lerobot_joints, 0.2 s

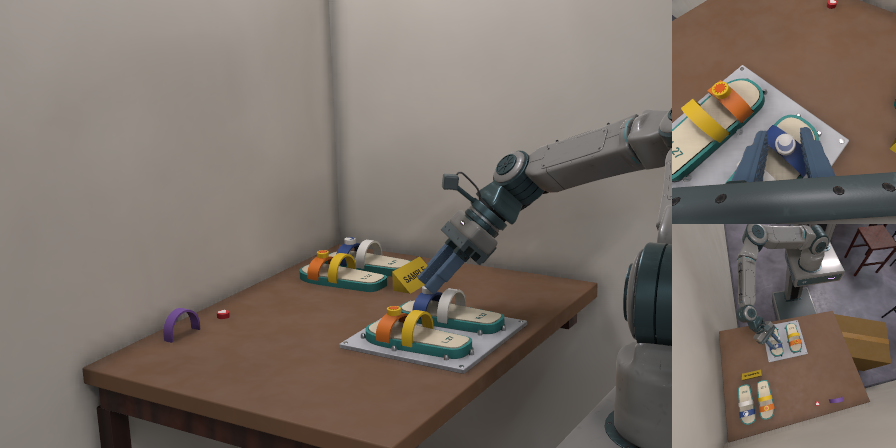R joints 82 71 63 80 -17 51 98, 576 -348 71, 50 49 -72, 70 -71 1, 34. Torso joints 486. Base. Camera -275 1163 665, 54 -79 -27, -83 -55 -5
{"j1.pos": 81.7, "j2.pos": 71.0, "j3.pos": 62.9, "j4.pos": 79.6, "j5.pos": -16.8, "j6.pos": 51.1, "j7.pos": 98.4, "grip.pos": 31, "t1.pos": 485.9, "forward.pos": 0.0, "left.pos": 0.0, "turn_left.pos": 0.0}

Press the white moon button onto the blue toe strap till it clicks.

{"j1.pos": 82.3, "j2.pos": 69.3, "j3.pos": 64.8, "j4.pos": 79.5, "j5.pos": -17.0, "j6.pos": 52.9, "j7.pos": 100.2, "grip.pos": 67, "t1.pos": 484.6, "forward.pos": 0.0, "left.pos": 0.0, "turn_left.pos": 0.0}
